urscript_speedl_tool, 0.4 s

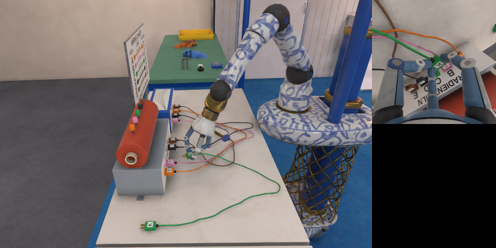R 0 576 772, -42 88 -20, -77 -47 -43, 18, tips 0 -13 135, 22 10 146, -14 1 143. Base. Camera 1500, -2 50 86, 100 4 0

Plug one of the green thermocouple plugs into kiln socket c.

speedl(in_tool([-0.101, 0.000, 0.046, 0.01, -0.26, 0.47]), a=5)
rq_move(249)
set_thumb([0.000, 0.000, 0.000])
set_index([0.000, 0.000, 0.000])
set_middle([0.000, 0.000, 0.000])
set_base([0.000, 0.000, 0.000])
